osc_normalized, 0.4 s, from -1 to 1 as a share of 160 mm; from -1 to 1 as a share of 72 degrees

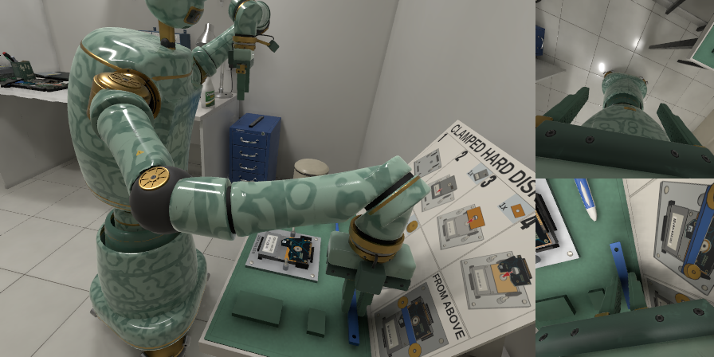R 597 -498 22, 1 0 -100, 99 -17 1, 13. L 342 69 227, 0 0 -100, 0 -100 0, 110. Base. Camera 448 -805 397, -1 88 -47, 100 5 7

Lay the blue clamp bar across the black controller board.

[-0.077, 0.100, 0.148, 0.000, 0.000, 0.000, 1.00, 0.000, 0.000, 0.000, 0.000, 0.000, 0.000, -1.00, 0.000, 0.000, 0.000]
